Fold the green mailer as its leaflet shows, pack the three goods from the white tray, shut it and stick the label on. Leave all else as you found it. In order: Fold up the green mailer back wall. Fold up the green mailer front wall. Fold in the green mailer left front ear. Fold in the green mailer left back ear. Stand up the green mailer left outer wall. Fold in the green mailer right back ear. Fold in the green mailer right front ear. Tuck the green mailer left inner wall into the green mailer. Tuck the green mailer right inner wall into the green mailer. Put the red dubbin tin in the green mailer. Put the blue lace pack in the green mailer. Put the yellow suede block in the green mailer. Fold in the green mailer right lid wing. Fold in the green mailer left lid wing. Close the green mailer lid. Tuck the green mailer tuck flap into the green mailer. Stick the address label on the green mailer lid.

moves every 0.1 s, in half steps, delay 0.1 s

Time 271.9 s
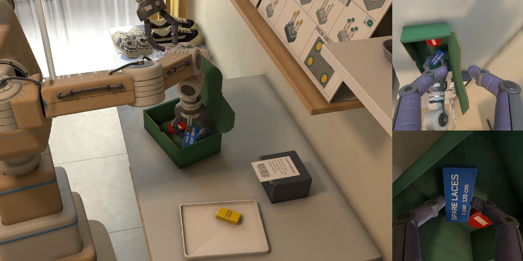C541 R501747533502598521401500510035t500475646i500526646e471659475 L482696583544584469579480558030t500524646i500477647e402632631

R497520497
R496510499
R497500500
hold
hold
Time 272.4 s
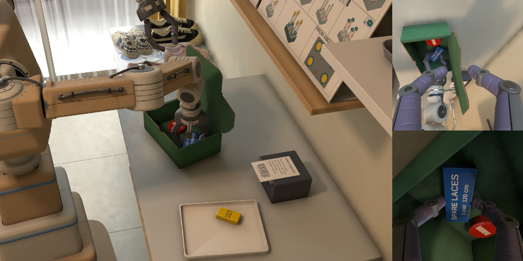C541 R501752533502598521401500510035t500475646i500526646e471662476 L482696583544584469579480558030t500524646i500477647e402632631

R497496497t500506499i500490498
R497494497t500501500i500498500
R497490497t500498500i500502500
R497478497t500496500i500504500
R495436496t500492500i500508500e504456495
R494394495t500480500i500520500
R494390485500502500500t500480500i500519500
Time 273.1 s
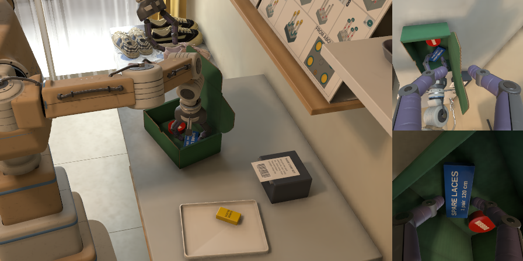C541 R500746533502598521401500510043t500470646i500530647e472658475 L482696583544584469579480558030t500524646i500477647e402632631

R497416472502504501500
R507448441499510502500
R516468412499516502500
R522478383499522502500
R526482371500522500500
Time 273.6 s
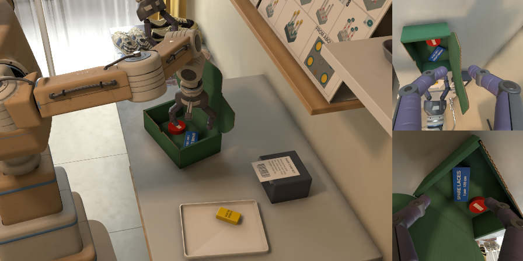C541 R502728522504598521402500517081t500451646i500548647e473646462 L482696583544584469579480558030t500524646i500477647e402632631

R533490369500522500500
R543498370500520500500
R549504372499518502500e487500434
R553506377499516502500
R554508379500516500500
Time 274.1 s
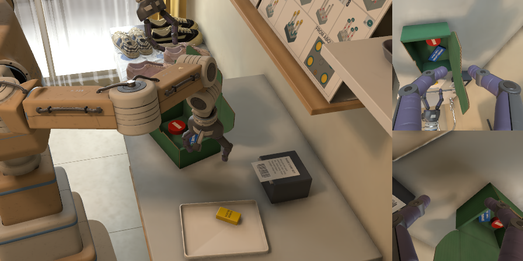C541 R513726489507598520406500535082t500450646i500549647e471646437 L482696582544584469579479558030t500524646i500477647e402632631

R550510383498516499500
R538510407498512499500
R527514434498510499500
R515530463
R507544482
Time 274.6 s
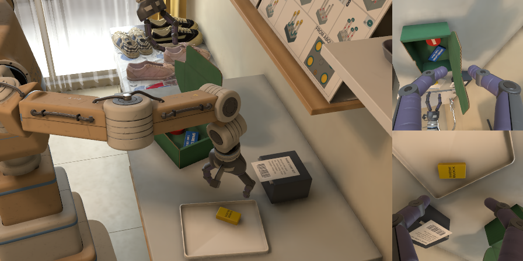C541 R525731462509598519411499547082t500450646i500549647e469650429 L482696582544584469579479558030t500524646i500477647e402632631

R499534494498502499500
hold
hold
R496494502
R496500502t500501500
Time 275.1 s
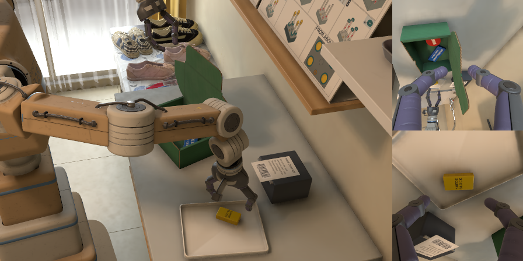C541 R526737461510598519412500547082t500450646i500549647e469652429 L482696582544584469579479558030t500524646i500477647e402632631

R495520503t500505500i500494500
R495542503t500503500i500497500
R495552503t500504500i500495500
R496550502t500500499i500501500
R496540502t500501500i500495500
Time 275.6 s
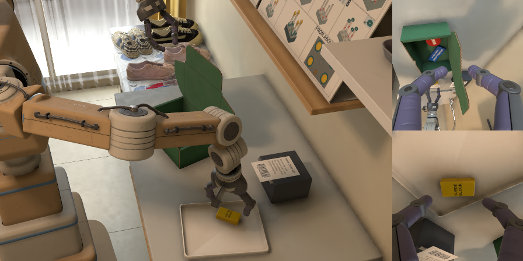C541 R526745461510598519412500547074t500454646i500545647e470658430 L482696582544584469579480558030t500524646i500477647e402632631

R496530502t500499500i500501500
R496516502
hold
hold
R497496500i500501500
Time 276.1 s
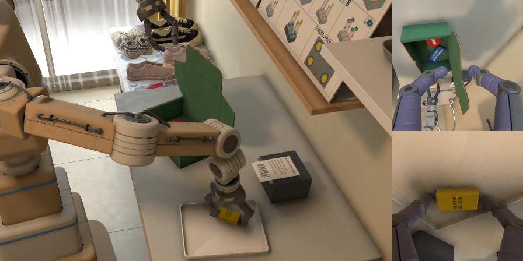C541 R526751461510598519412500547075t500454646i500545647e470661431 L482696582544584469579479558030t500524646i500477647e402632631

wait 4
R495496503
R493496505
hold
hold
hold
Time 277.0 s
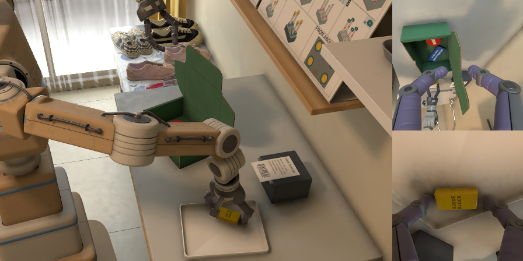C541 R526751462510598519412500547075t500454646i500546647e470661431 L482696582544584469579480558030t500524646i500477647e402632631

R497496497t500504500i500495500
R498496496498498499500
Rt500505500
Rt500505500i500495500
Rt500505500i500495500
Rt500505500i500495500
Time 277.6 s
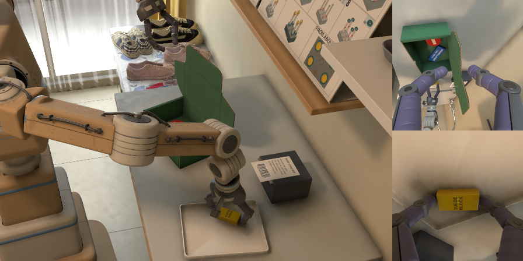C541 R526751461510598518412501547063t500460646i500540647e470661431 L482696582544584469579479558030t500524646i500477647e402632631

Rt500505500i500495500
Rt500505500i500495500
R496498502t500503499i500495499
R496498502500502503500t500506499i500489498
Rt500510498i500483497
Ri500484497
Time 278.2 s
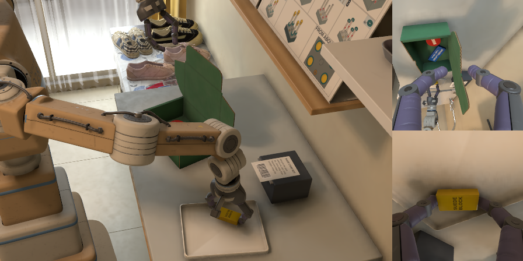C541 R526751461509598518412499547056t500464646i500536646e471661432 L482696582544584469579479558030t500524646i500477647e402632631

Rt500511498i500484497
hold
R494490501
R494458501
R496422502
R495400506
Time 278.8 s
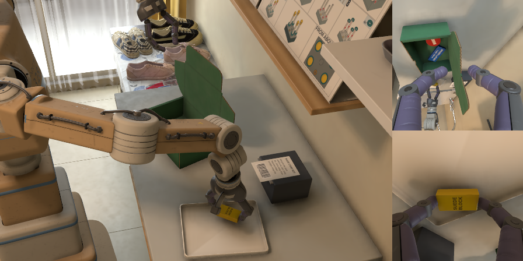C541 R526744461509598518412500547055t500464646i500536646e470657430 L482696582544584469579480558030t500524646i500477647e402632631

R490398515500502500500
R480424533500506500500e496456505
R468450557500510500500
R454472589499516502500
R443482616499520502500
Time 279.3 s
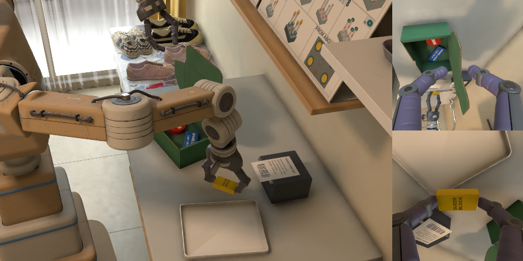C541 R520728472511598517416500554055t500464646i500536646e469647430 L482696582544584469579480558030t500524646i500477647e402632631

R437488629500522500500
R435488631502522501500e518494569
R432488628502524501500e515482582
R430490629502524501500e512482595
R425496622500526500500e504478602
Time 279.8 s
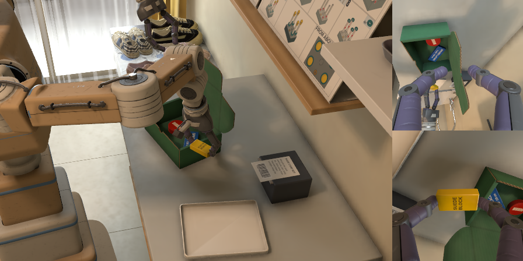C541 R505725505514598515428500569055t500464646i500536646e472644447 L482696582544584469579480558030t500524646i500477647e402632631

R420498621500526500500e497482610
R422498609502526501500e491492607
R428500599502524501500e484492601
R445504576502518501500e481492586
R463508550501512498500
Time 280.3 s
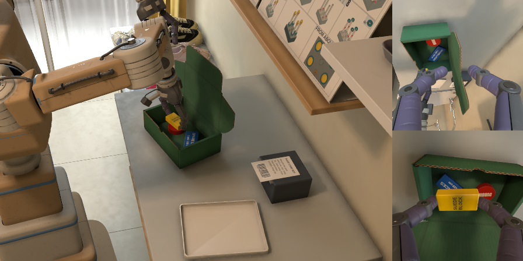C541 R487726531517598511444500583055t500464646i500536646e469640473 L482696583544584469579480558030t500524646i500477647e402632631

R480522527
R486536514502504501500
R493528505
hold
hold
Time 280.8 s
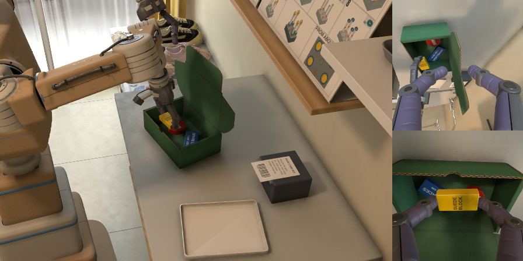C541 R484732536517598511447500585055t500464646i500536646e469644478 L482696583544584469579480558030t500524646i500477647e402632631

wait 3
R501498496
hold
hold
R497498497
hold
R497502497
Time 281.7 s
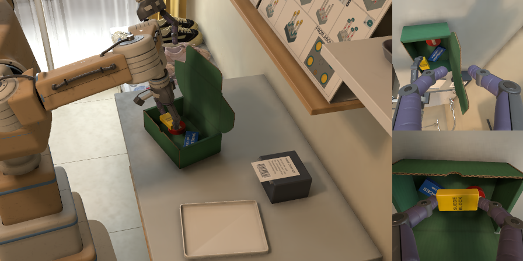C541 R484732536517598511447500585055t500464646i500536646e469644478 L482696583544584469579480558030t500524646i500477647e402632631

R498524499
R498548499
R498562499
R497560497
R497548497
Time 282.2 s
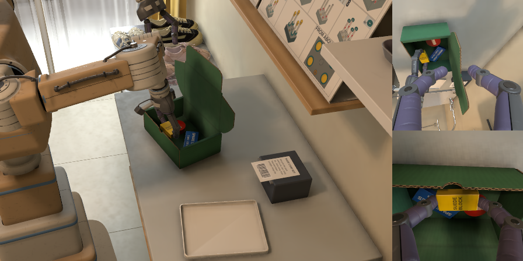C541 R484744536517598511447500585055t500464646i500536646e470652479 L482696583544584469579480558030t500524646i500477647e402632631

R498536496
R498528496
R498524499
R498514499
hold
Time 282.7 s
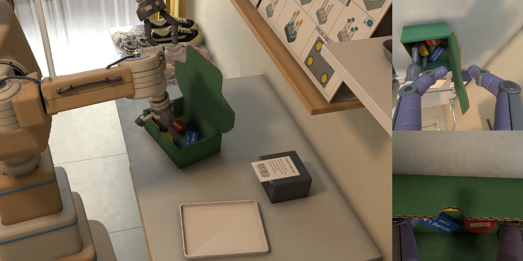C541 R484752536517598511447500585055t500464646i500536646e470658480 L482696583544584469579480558030t500524646i500477647e402632631

hold
R497496497t500508499i500488498
Rt500503500i500496500
R498492499t500499500i500501500
R498482499t500497500i500503500
R497450497t500495500i500505500e499466494
R495420496t500493500i500506500e498444493 Le502494494
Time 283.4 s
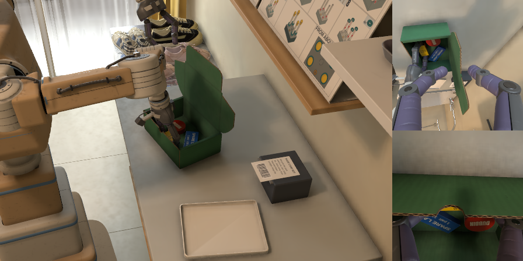C541 R484748536517598511447500585061t500461646i500539647e470655480 L482696583544584469579480558030t500524646i500477647e402632631

R495402496t500495500
R495406496t500498500i500502500
R495442496
R497474497
hold
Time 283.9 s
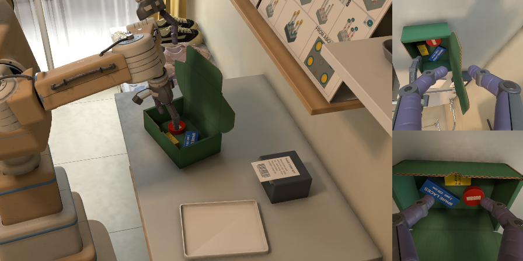C541 R483731535517598511447500585070t500457646i500543647e469643477 L482696583544584469579480558030t500524646i500477647e402631631

hold
R531472472510468488500t500506500i500494500 L505498504501496498500t500498500i500501500
R564446444522436474500t500512500i500488500 L509498508503492497500t500499500
R583430426528420469500t500512500i500488500 L510500503503492497500
R580432426527420471500t500512500i500488500 L507500498503494497500
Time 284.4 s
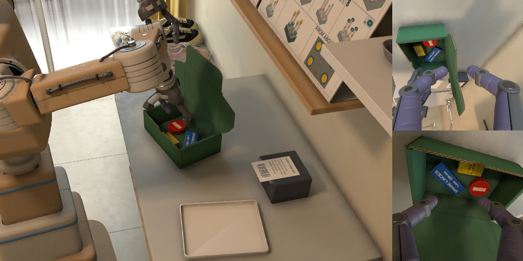C541 R494722527523593530420500561051t500466646i500534647e472640455 L484696584547584471576478561028t500522646i500478646e403631631

R582432430527420471500t500511500i500488500e481506351 L504502501
R582434433528420469500t500504499i500494499e473512379 L502502504501498498500
R583430434528418469500t500504500i500496500 L500502503501498498500
R582434436528422469500t500503499i500496499 L500504500
R579440446526430472500t500507499i500491498 L501504498500498500500
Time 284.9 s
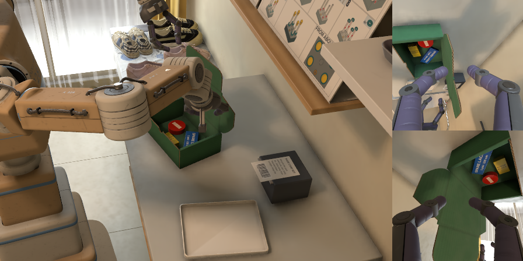C541 R516705511511576564401517497031t500476646i500524646e466642427 L485697584549583474575476562028t500522646i500478646e403632630

R568456465519446477500t500501500i500497500 L501504498
R559470495513464485500t500504499i500493498 L498506499
R550488518506482492500t500498501i500503501 L498508499
R529510537 L501512496
R508524540 L502514491
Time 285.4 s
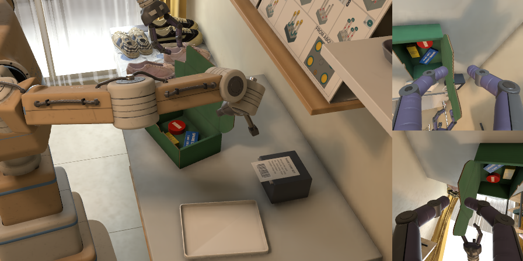C541 R530700510499568573409529472024t500479646i500520646e471644441 L486700583548583474574476562028t500522646i500478646e404633630

R498520527 L501510493
R495508509
hold
hold
hold
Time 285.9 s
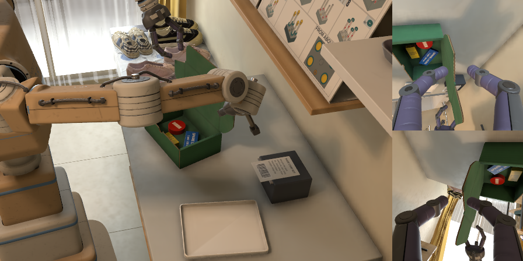C541 R531703513500568573408529472027t500478646i500522646e472646443 L487701582548583474574476562028t500522646i500478646e405634629

hold
R495496503 L496498502
hold
hold
hold
R487512513t500505500i500496500 L502514494t500495500i500505500
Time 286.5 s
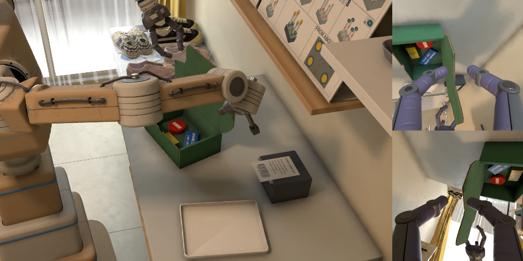C541 R530703513500568573408529472027t500478646i500522646e472646443 L487701582548583474574476562028t500522646i500478646e405634629

R481526523 L509530486
R479534529t500505500i500496500 L511540481t500495500i500505500
R480530525t500505500i500496500 L510538482t500495500i500505500
R484518516t500505500i500496500 L505522488t500495500i500505500
Rt500505500i500496500 Lt500495500i500505500
